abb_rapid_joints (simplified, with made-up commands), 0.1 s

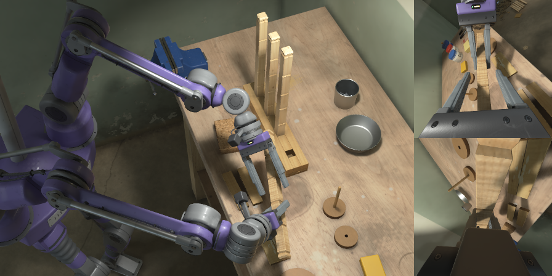R joints -7 48 88 54 75 47, 663 98 126, 9 81 -58, -75 -33 -57, 23. L joints 9 17 107 52 50 67, 629 132 148, 65 -50 -57, -75 -33 -57, 60. Torso joints 286. Camera 860 -608 1451, -28 51 -81, 90 43 -4
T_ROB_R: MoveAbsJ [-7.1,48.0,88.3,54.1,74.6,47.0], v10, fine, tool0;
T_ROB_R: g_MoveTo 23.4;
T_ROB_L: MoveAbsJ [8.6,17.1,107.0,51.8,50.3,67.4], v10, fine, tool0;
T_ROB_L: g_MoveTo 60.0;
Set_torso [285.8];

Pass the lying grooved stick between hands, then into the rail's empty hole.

T_ROB_R: MoveAbsJ [-7.0,47.9,88.4,54.2,74.6,47.0], v10, fine, tool0;
T_ROB_R: g_MoveTo 0.3;
T_ROB_L: MoveAbsJ [10.2,13.4,106.1,52.6,51.6,66.2], v150, fine, tool0;
T_ROB_L: g_MoveTo 60.3;
